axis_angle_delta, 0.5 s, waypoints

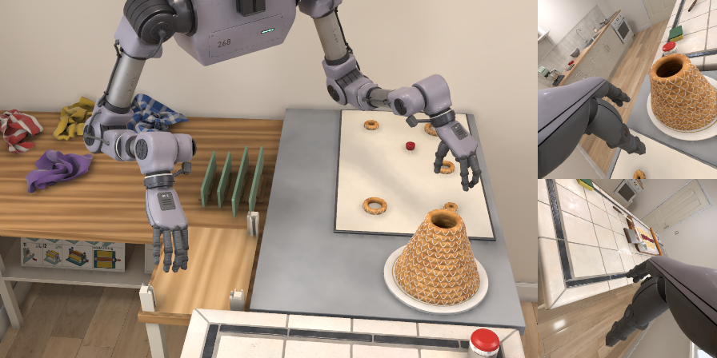R 361 -379 252, 0 -29 -96, 100 0 0, 96, tips 15 -12 123, 26 105 124, 5 106 125, -16 106 122, -40 102 103. L 469 357 219, 0 0 -100, -99 -16 0, 80, tips 15 -2 126, 25 -97 127, 5 -98 126, -11 -40 63, -27 -38 57. Base. Camera 1445 -759 1253, -70 41 -59, 53 85 -3

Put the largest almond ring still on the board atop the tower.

right position: 0.0 0.0 0.0; rotation: -0.99 -0.11 -0.09 0.1; thumb: 0.0 0.0 0.0; index: 0.0 0.0 0.0; middle: 0.0 0.0 0.0; ring: 0.0 0.0 0.0
left position: -13.0 13.5 -5.0; rotation: 0.00 0.00 1.00 31.9; gripper: 9.3; thumb: 0.0 0.9 -0.2; index: 0.0 -0.4 -0.2; middle: 0.0 -0.3 0.0; ring: 0.0 0.0 0.3; little: 0.0 0.0 0.2
base: 0.0 0.0 0.0
